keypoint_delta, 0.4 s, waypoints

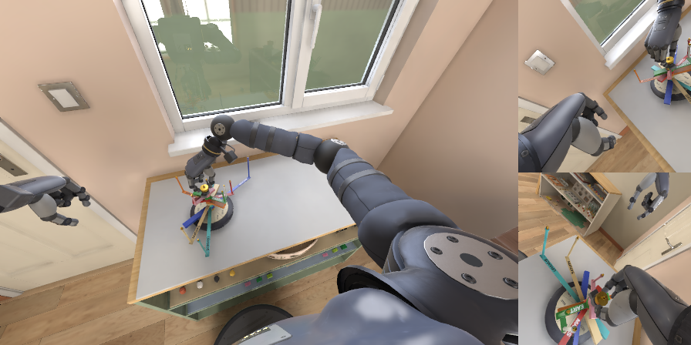R -188 461 377, 0 100 0, -89 0 -45, 12, tips 15 28 124, 15 67 125, 7 43 74, -10 40 66, -21 39 60. L -423 354 216, 0 100 2, 11 2 -99, 20, tips 15 -22 125, 15 -72 126, 6 -43 74, -10 -40 66, -21 -39 60. Base. Head -26 46. Camera 623, 0 72 70, 100 0 0

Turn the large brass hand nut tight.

R500500498491500487509500517t501512497i502487497m500500496r500500496l501501496 L500500500501500495500500504t500501500i500500500m500500500r500500500l500500500 B500500500 E499500
